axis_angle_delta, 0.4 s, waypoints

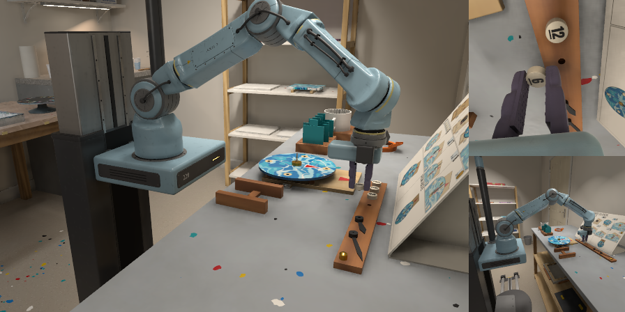R 679 -115 53, 0 0 -100, 100 0 0, 19. Base. Camera 766 -926 364, -42 86 -30, 90 43 -1

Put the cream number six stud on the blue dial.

position: -14.1 6.8 1.1; rotation: -0.14 -0.12 0.98 0.5; gripper: 0.0
base: 0.0 0.0 0.0
